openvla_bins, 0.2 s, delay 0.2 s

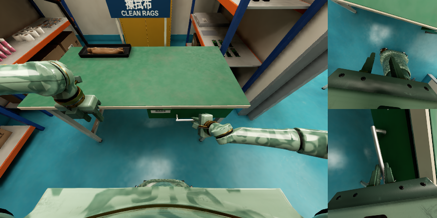R 172 65 629, -33 -17 93, 0 -98 -18, 11. L -281 39 443, 0 55 83, 100 -1 1, 41. Base. Head 0 56. Camera 1262, 0 -56 -83

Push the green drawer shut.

128 128 128 128 128 128 71 128 128 128 128 128 128 94 128 128 128 128 128
